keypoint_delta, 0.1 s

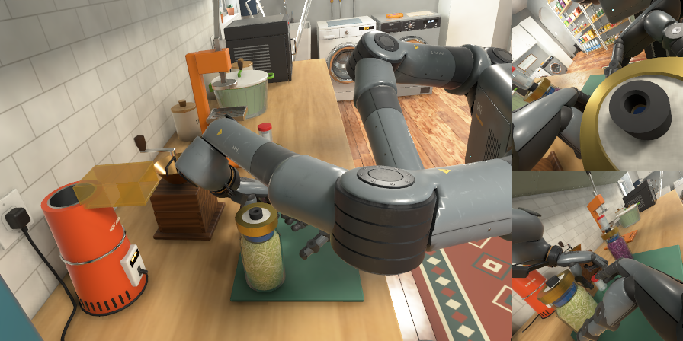R 25 438 530, -92 34 -17, -19 0 98, 93, tips 17 -9 123, 28 98 126, 6 103 124, -18 103 121. L -51 473 612, -1 100 0, -69 -1 -72, 43, tips 17 -17 124, 26 -77 125, 6 -76 124, -13 -40 67. Camera 542, -6 48 87, 99 12 0

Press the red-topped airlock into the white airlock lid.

R500500500501500496499500505t500500500i500503499m500500500r500500500 L500500500506500506493500494t500495500i499505500m500505500r500500500
